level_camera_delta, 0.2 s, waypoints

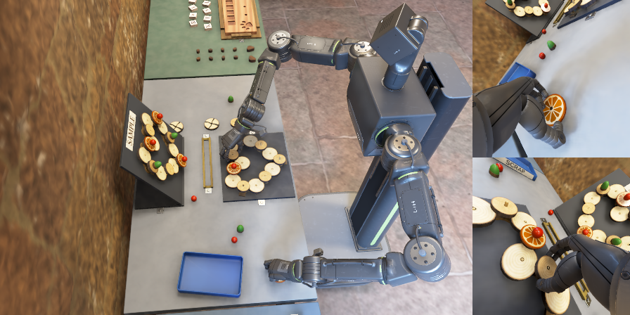R -8 1220 930, 0 100 0, -82 0 -57, 43, tips 13 10 104, 21 65 105, 5 66 106, -9 36 47, -19 36 43. L 145 1259 474, 1 100 0, 90 -1 -43, 34, tips 13 -8 91, 13 -71 92, 5 -37 63, -9 -34 55, -18 -33 50. Base. Camera 1259, 0 80 60, 100 -1 0

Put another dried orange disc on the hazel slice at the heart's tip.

R500500500500499500503t500499500i500503500m500503500r500500500l500500500 L500502500500501500484t500496500i500504501m500500498r500500499l500500499 B500500500
